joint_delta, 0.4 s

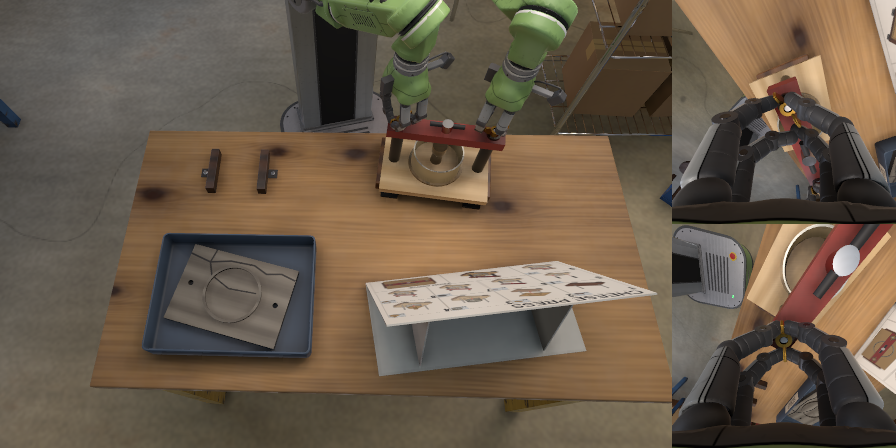R joints -25 12 39 66 107 164 118, 512 9 1020, -1 1 -100, 97 23 -1, 0, tips 18 -7 146, 18 5 146, -18 7 146, -18 -6 146. L joints -2 5 75 24 132 131 -90, 572 183 1024, 0 0 -100, 72 -70 0, 6, tips 24 7 144, 18 -15 148, -18 9 132, -18 16 148. Torso joints 816. Base. Camera 1066 -238 1790, -41 8 -91, 22 98 -2

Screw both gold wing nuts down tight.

R502500505495496499495500t500535476i500458466m500455462r500541466 L500513503511470547606511t495509503i500498499m500476514r500501498 B500500500
